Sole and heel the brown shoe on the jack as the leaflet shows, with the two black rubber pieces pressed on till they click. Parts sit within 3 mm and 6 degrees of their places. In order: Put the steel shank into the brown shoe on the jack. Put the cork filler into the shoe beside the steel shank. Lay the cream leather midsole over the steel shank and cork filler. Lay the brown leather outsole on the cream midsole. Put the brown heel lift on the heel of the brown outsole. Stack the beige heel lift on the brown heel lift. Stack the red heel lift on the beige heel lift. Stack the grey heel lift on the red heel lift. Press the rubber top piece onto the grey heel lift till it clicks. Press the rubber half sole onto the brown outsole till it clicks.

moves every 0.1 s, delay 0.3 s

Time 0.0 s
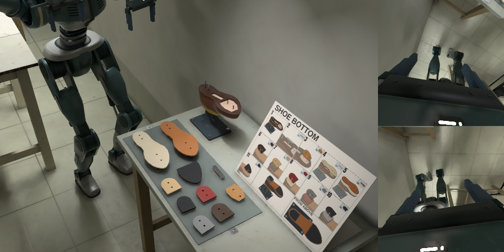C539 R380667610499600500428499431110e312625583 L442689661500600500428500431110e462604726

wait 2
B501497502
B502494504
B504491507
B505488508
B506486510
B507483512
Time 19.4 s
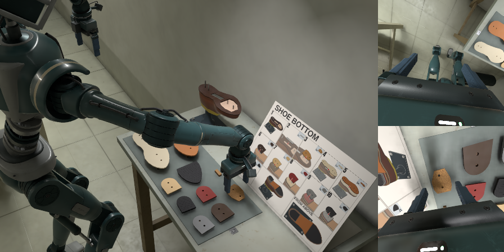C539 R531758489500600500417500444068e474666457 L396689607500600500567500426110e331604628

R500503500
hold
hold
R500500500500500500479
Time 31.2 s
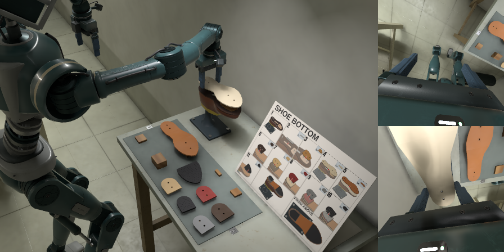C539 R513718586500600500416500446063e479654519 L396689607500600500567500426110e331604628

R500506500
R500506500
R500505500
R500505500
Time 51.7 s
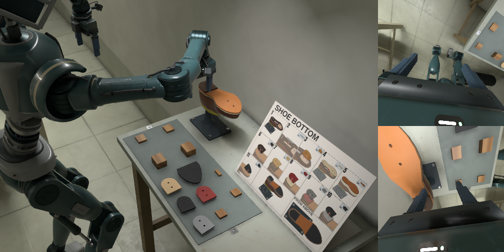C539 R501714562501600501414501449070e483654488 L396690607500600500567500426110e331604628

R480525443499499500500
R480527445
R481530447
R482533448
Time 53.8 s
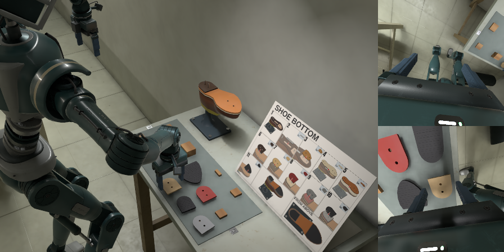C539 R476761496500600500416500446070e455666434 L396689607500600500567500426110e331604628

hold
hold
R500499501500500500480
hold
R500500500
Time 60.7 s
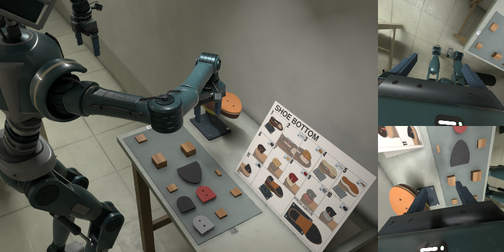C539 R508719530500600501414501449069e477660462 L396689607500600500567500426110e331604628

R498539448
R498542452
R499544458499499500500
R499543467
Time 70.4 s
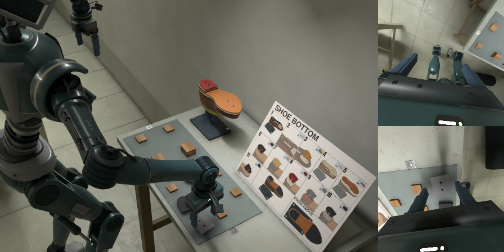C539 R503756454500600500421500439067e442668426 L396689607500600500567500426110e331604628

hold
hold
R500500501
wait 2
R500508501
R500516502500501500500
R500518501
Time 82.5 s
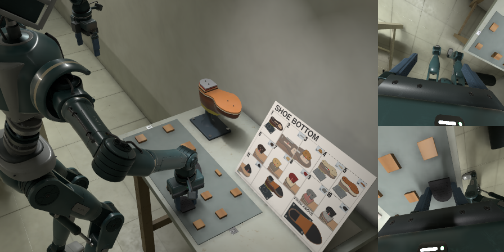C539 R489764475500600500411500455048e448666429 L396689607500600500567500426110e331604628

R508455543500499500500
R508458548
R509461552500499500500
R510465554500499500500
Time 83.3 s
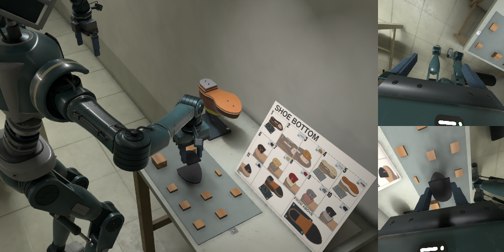C539 R495733503500600500411500454048e460665438 L396689607500600500567500426110e331604628

R511478560500499500500
R511481561500498500500
R511484562
R512486563
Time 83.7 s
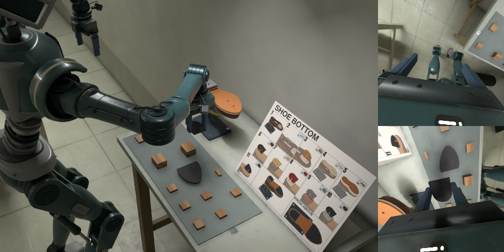C539 R500722528500600500412500452048e475660458 L396689607500600500567500426110e331603628

R512489564501499500500
R512493564501498499500
R512498562
R511502558
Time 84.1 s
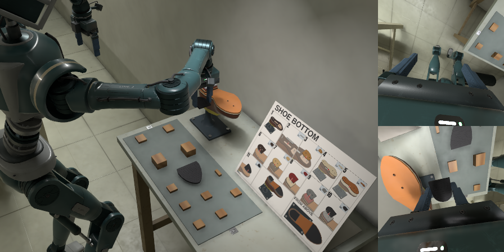C539 R505714554499600499413499451048e483656483 L396689607500600500567500426110e331604628

R509506545
R506508530
R504506513
R502502503
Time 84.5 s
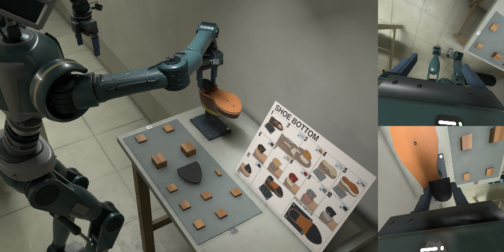C539 R510713580500600500414499450048e482656511 L396689607500600500567500426110e331604628

hold
hold
R500500500
hold
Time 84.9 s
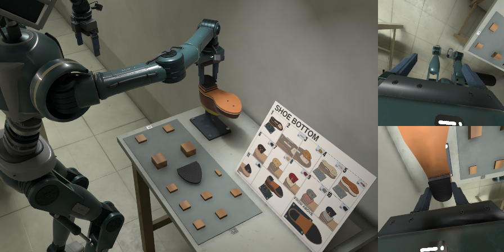C539 R511715588500600500414500450049e479657520 L396689607500600500567500426110e331604628

hold
R501501500
hold
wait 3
R500502500
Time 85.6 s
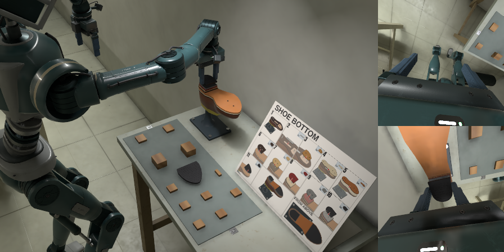C539 R512715588500600500414500450050e479658520 L396689607500600500567500426110e331604628

R500505500
R500506500
R500506500
R500505500
R500506500
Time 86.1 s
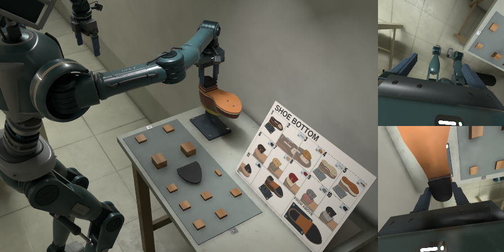C539 R512717588500600500414500450050e479658520 L396689607500600500567500426110e331604628

R500507500
R500509500
R500512500
R500514500
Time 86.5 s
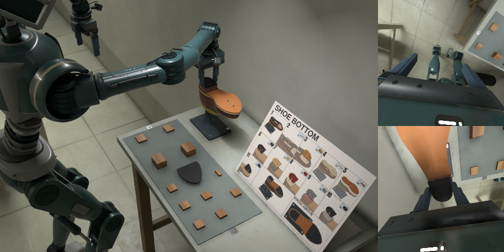C539 R512718588500600500414501450050e479659520 L395689607500600500567500426110e331604628

R500517499
R500519499
R500520499
R500523500
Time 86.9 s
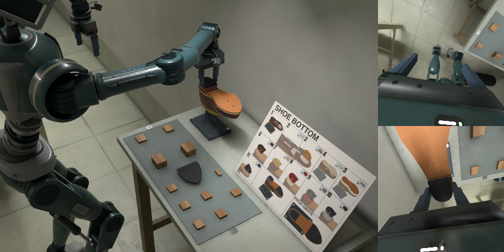C539 R512718588501600501414501450050e479659520 L395689607500600500567500426110e331604628

R500525500
R502503501500500501500
R501502500499500501500
hold
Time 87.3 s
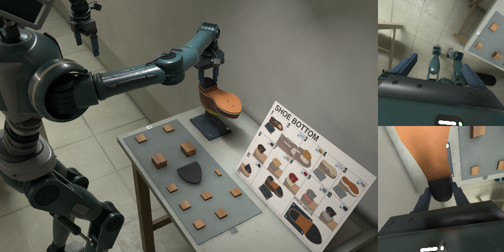C539 R512718588501600501414502450050e479659520 L395689607501600500567500426110e331604628

hold
hold
hold
R500500500
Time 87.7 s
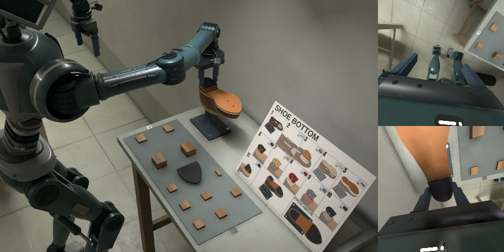C539 R512718588501600500414500450050e479659520 L395689607500600500567500426110e331604628

R500498500
R500498500500500501500
hold
hold
hold
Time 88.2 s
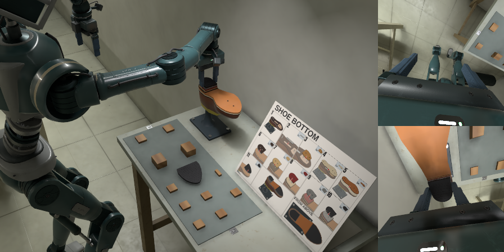C539 R512718588500600500414500450050e479659520 L396689607500600500567500426110e331604628

R500499500500500500540
R500499500500500500540
R499500500500500501540
R499499499500500501538 L500501500
R498496493
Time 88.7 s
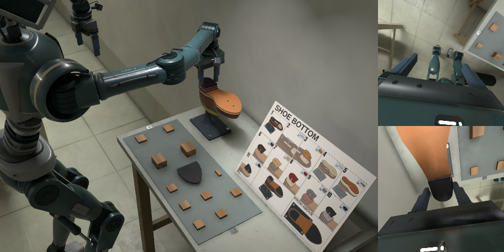C539 R512718588501600500414501450061e479659520 L396689607500600500567500426110e331604628

R496492484
R492491468
R488494454
R485498444
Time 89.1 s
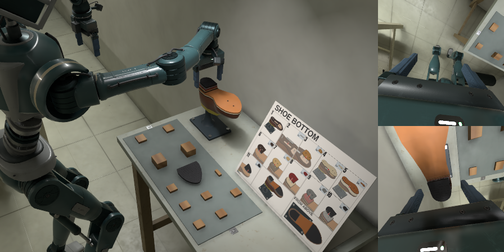C539 R511717586500600500414500450097e480658519 L396690607500600500567500426110e331604628

R484501440
R483504440
R483508439
R484514441
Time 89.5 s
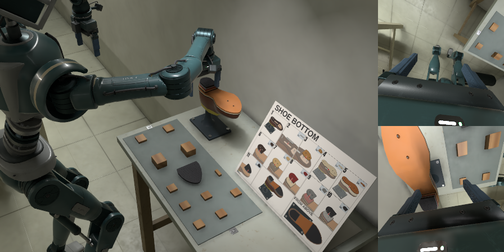C539 R506714567500600500414501450103e483656498 L396690607500600500567500426110e331604628

R485520442
R485528445
R486536450499499500500
R489544459
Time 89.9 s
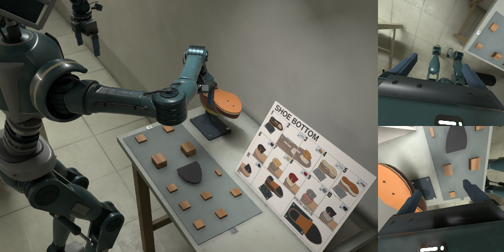C539 R498718542500600501414501450103e480659472 L396690607500600500567500426110e331604628

R492550468
R494554478
R496553486e501506501
R498542493e504503506
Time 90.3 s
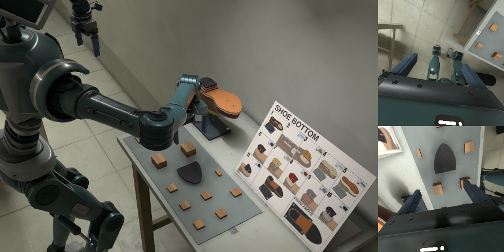C539 R493734523500600500414500449103e472664453 L396690607500600500567500426110e331604628

R500529497
R500515500
R500505500
hold
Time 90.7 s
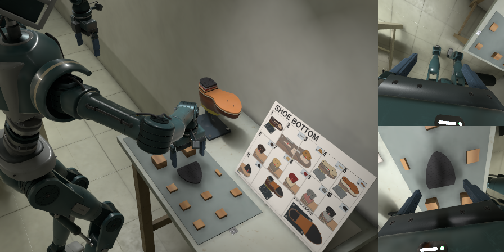C539 R491754517500600500414500449103e471667452 L396690607500600500567500426110e331604628

hold
R501507500
R502515500
R501518499
R500516500
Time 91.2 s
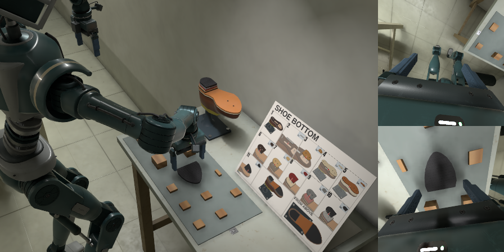C539 R491757517500600500414500449103e472667453 L396690607500600500567500426110e331604628

R500510500
hold
hold
hold
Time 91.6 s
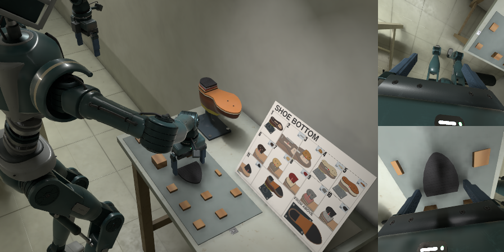C539 R492763517500600500414500449103e473669456 L396690607500600500567500426110e331604628

R500500500500500500474
hold
hold
hold
hold
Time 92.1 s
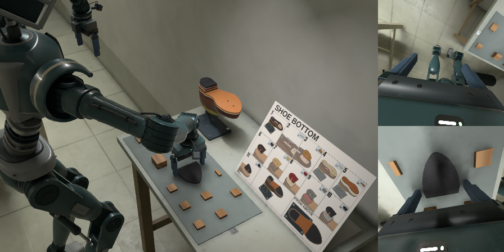C539 R492764517500600500414500449099e473669456 L396690607500600500567500426110e331604628

hold
R500494500
R500483500
R502468502
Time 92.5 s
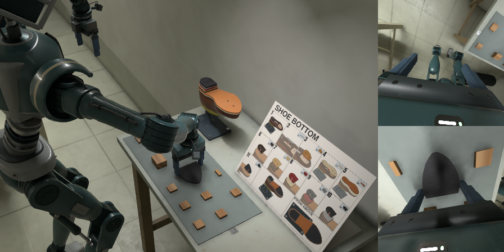C539 R492764517500600500414500449089e473669456 L396690607500600500567500426110e331604628

R504454505
R508445510
R512443514
R517444520
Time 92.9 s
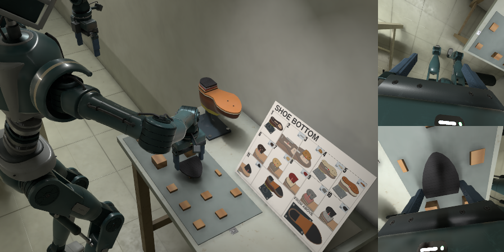C539 R492755518500600500414500449089e472668454 L396690607500600500567500426110e331604628

R522448527e512487522
R527453533e516486531
R530459537e517486538
R533467540e517487546
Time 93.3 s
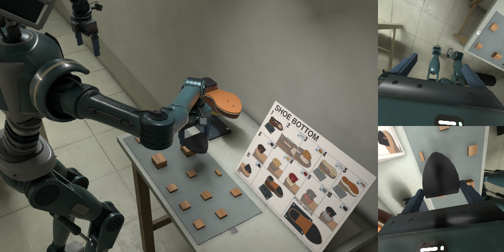C539 R498731524500600500414500449089e472664454 L396690607500600500567500426110e331604628

R536475543
R537485545
R537496545
R532504538
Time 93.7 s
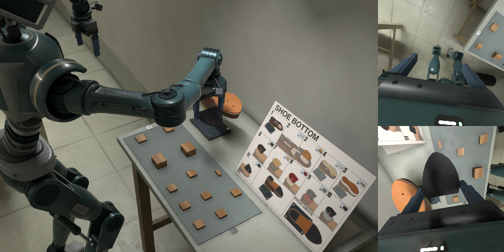C539 R511715540500600500414499449089e480658470 L396690607500600500567500426110e331604628

R523511527
R513511514
R505507505
hold
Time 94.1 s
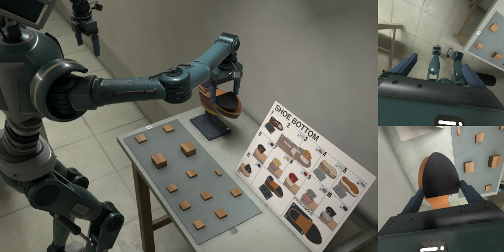C539 R526713557499600500414499449089e483657494 L396690607500600500567500426110e331604628

hold
hold
hold
hold
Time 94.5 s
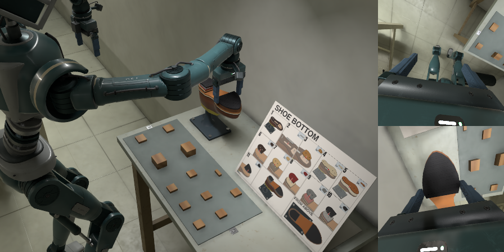C539 R528715560500600500414500449089e483658499 L396690607500600500567500426110e331604628

R501502500
R501504500
R500506501
R500506501
R500506500
R500505500
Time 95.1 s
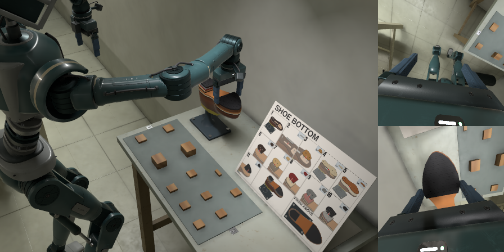C539 R528716560500600500414500449089e483658499 L396690607500600500567500426110e331604628

R500507500
R500510500
R500512500
R500514500
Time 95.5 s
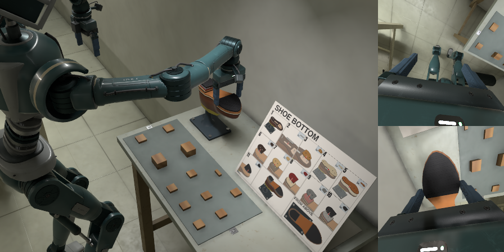C539 R528718560500600500414500449089e484659500 L395690607500600500567500426110e331604628

R500517500
R500519500
R500521500500500501500
R500523500
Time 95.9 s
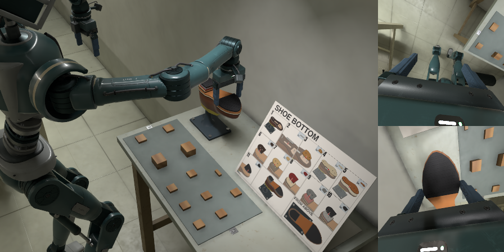C539 R528718560501600500414501449089e483659500 L395690607500600500567500426110e331604628

R500526500
R502503501
hold
R501503501
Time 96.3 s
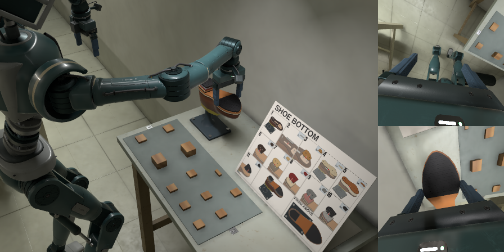C539 R528718560501600501414501449089e484660500 L395689607501600500567500426110e331604628

hold
hold
hold
R500499500500500501500
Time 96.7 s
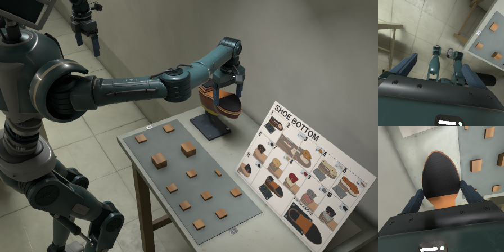C539 R528718560501600500414501449089e484660499 L395690607500600500567500426110e331604628

R500497500
R500496500
hold
hold
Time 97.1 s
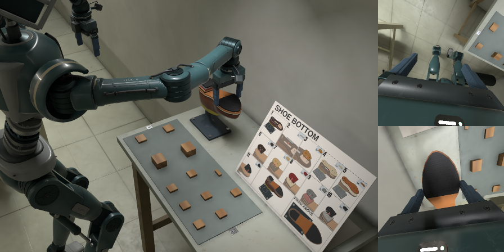C539 R528718560501600500414501449089e484660499 L396690607500600500567500426110e331604628

R500497501499500501518
R500498500
R500499500
R500498500 L500501500
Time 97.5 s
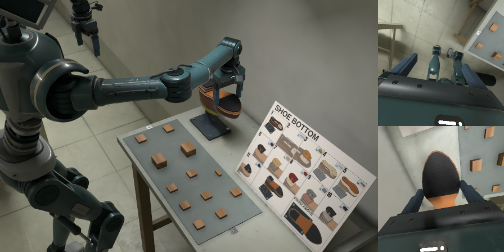C539 R528718560500600501414501449089e484660499 L396690607500600500567500426110e331604628

R499487500
R496474499
R488459497
R478451495
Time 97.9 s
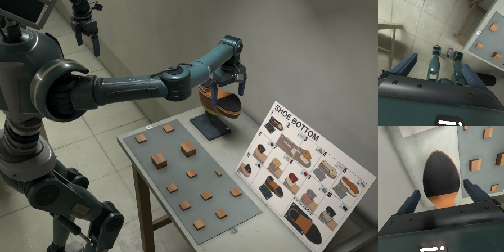C539 R528717560500600500414500449107e483659500 L396690607500600500567500426110e331604628

R464452492
R456462491
R460476492
R470488494
